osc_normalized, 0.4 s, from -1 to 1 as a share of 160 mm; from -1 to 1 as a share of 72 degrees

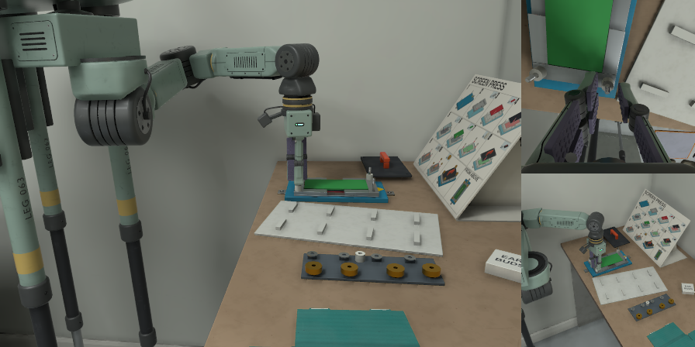R 505 238 60, -1 0 -100, 38 -92 0, 23. Base. Camera 762 -627 339, -36 89 -29, 93 36 -4

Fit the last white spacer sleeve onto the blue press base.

[0.171, -0.156, 0.391, 0.001, -0.002, -0.017, 0.62, 0.000, 0.000, 0.000]
